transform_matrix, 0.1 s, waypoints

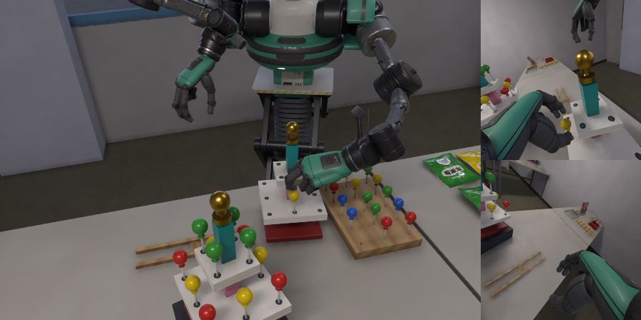R 507 -190 322, 6 6 -100, 70 -71 0, 45, tips 15 17 125, 23 77 125, 7 77 125, -10 41 66, -22 39 59. L 590 77 190, -28 -35 -89, -40 89 -23, 36, tips 16 -21 125, 24 -73 126, 6 -72 125, -10 -42 59, -22 -41 53. Base. Camera 1322 111 754, -80 -20 -56, -21 98 -6
right matrix: 0.711 0.700 0.063 0.507 0.698 -0.714 0.062 -0.190 0.088 -0.001 -0.996 0.322; gripper: 0.045; thumb: 0.015 0.017 0.125; index: 0.023 0.077 0.125; middle: 0.007 0.077 0.125; ring: -0.010 0.041 0.066; little: -0.022 0.039 0.059
left matrix: -0.873 -0.397 -0.283 0.590 -0.289 0.889 -0.354 0.077 0.392 -0.228 -0.891 0.190; gripper: 0.036; thumb: 0.016 -0.021 0.125; index: 0.024 -0.073 0.126; middle: 0.006 -0.072 0.125; ring: -0.010 -0.042 0.059; little: -0.022 -0.041 0.053
base: 0.000 0.000 0.000

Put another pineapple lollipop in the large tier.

right matrix: 0.714 0.697 0.063 0.507 0.695 -0.717 0.058 -0.188 0.085 0.002 -0.996 0.323; thumb: 0.015 0.017 0.124; index: 0.024 0.076 0.126; middle: 0.007 0.076 0.125; ring: -0.010 0.041 0.065; little: -0.021 0.039 0.059
left matrix: -0.749 -0.652 -0.117 0.524 -0.560 0.717 -0.415 0.168 0.354 -0.246 -0.902 0.188; gripper: 0.040; thumb: 0.015 -0.019 0.124; index: 0.024 -0.075 0.126; middle: 0.006 -0.074 0.125; ring: -0.010 -0.040 0.066; little: -0.021 -0.039 0.058
